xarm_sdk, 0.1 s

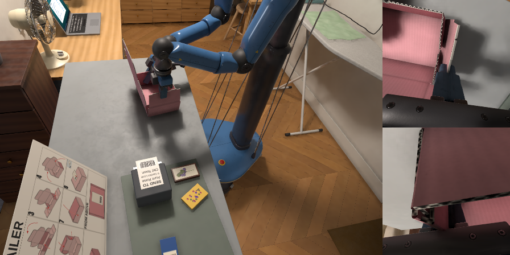R 520 -93 32, 57 4 -82, -8 100 0, 13. L 485 156 140, 1 -6 -100, -9 99 -6, 2. Base. Camera 649 909 833, -25 -60 -76, -95 30 7
right.set_servo_cartesian([519.8, -93.2, 31.9, -179.8, 34.7, -175.3])
right.set_gripper_position(114)
left.set_servo_cartesian([485.4, 156.4, 140.5, -176.7, 0.0, -175.1])
left.set_gripper_position(17)
base.move(0.0, 0.0, 0.0)

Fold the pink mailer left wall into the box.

right.set_servo_cartesian([520.8, -93.0, 30.4, -179.8, 36.1, -175.2])
right.set_gripper_position(38)
left.set_servo_cartesian([486.3, 145.4, 139.4, -176.5, 0.0, -175.1])
left.set_gripper_position(144)
base.move(0.0, -0.2, 0.0)
